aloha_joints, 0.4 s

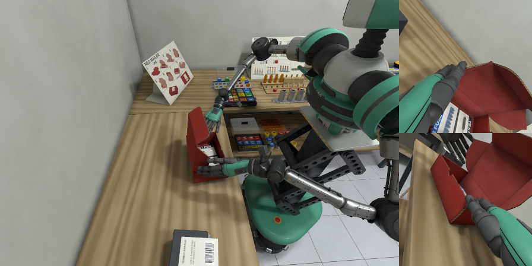R joints 74 59 -105 96 -22 13 89, 495 -142 15, 19 31 -93, 50 78 36, 28, tips 56 104 74, 28 141 99, 3 153 102, -18 148 94, -40 123 86. L joints 4 42 -21 120 28 -26 109, 509 111 155, 40 -90 -16, -86 -43 28, 30, tips 58 -103 74, 27 -143 97, 5 -153 102, -17 -146 97, -39 -121 88. Torso joints 282. Base. Camera 611 577 713, -5 -72 -69, -100 7 -1
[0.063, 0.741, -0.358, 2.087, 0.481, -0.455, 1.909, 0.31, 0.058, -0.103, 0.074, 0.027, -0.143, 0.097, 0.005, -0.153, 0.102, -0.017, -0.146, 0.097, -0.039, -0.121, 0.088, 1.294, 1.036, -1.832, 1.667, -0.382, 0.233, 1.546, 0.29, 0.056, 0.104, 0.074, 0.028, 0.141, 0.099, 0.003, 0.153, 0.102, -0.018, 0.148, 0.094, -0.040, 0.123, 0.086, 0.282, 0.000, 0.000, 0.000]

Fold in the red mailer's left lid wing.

[-0.009, 0.232, -0.337, 2.103, -0.101, -0.701, 2.031, 0.31, 0.053, -0.103, 0.077, 0.027, -0.143, 0.097, 0.005, -0.153, 0.102, -0.017, -0.147, 0.096, -0.040, -0.123, 0.085, 1.357, 1.001, -1.927, 1.644, -0.408, 0.223, 1.611, 0.13, 0.056, 0.104, 0.074, 0.028, 0.139, 0.099, 0.002, 0.135, 0.118, -0.018, 0.145, 0.098, -0.040, 0.122, 0.086, 0.282, 0.000, 0.000, 0.000]
